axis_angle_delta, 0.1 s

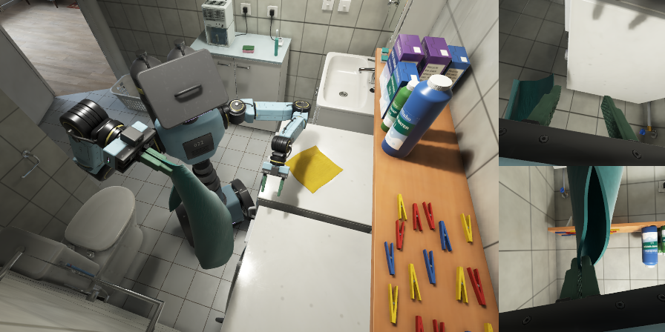R 524 -146 1526, 73 57 -38, -66 73 -18, 3. L 447 188 1032, 52 -53 -67, 71 70 0, 60. Camera 901 -129 1975, -53 26 -81, 47 88 -3

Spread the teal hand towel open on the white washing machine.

right position: 0.0 0.0 0.0; rotation: -0.38 -0.51 0.77 0.1; gripper: 0.0
left position: 0.0 0.0 0.0
